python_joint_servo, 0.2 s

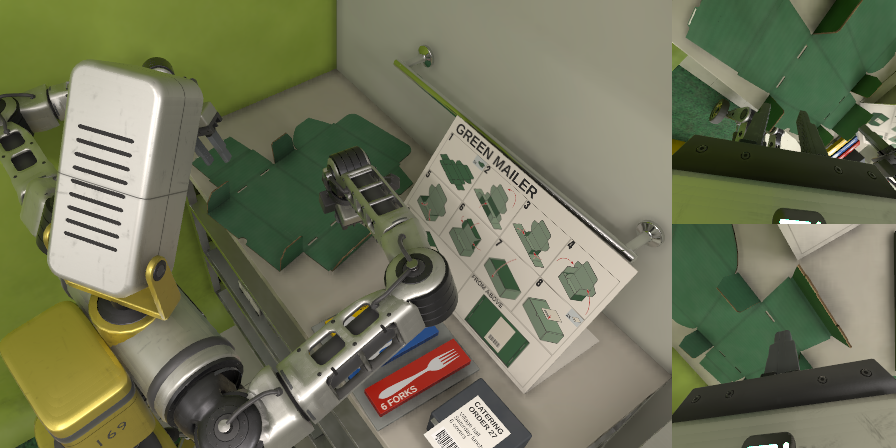R joints 104 9 -106 83 -78 62 -88, 482 67 93, 15 26 -95, -32 -90 -29, 0. L joints 57 91 -53 113 108 -73 52, 386 353 108, 22 -37 -90, 48 -76 43, 38. Torso joints 303. Base. Camera -44 -507 1036, 42 47 -78, 74 -67 0
right.servo_j([1.815, 0.151, -1.845, 1.448, -1.361, 1.077, -1.529])
right.gripper.move(0.000)
left.servo_j([0.988, 1.584, -0.930, 1.966, 1.881, -1.269, 0.913])
left.gripper.move(0.038)
torso.move(0.303)
base.move(0.000, 0.000, 0.000)

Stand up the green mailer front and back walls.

right.servo_j([1.817, 0.150, -1.850, 1.449, -1.358, 1.072, -1.529])
left.servo_j([1.181, 1.485, -1.087, 1.920, 1.831, -1.359, 0.916])
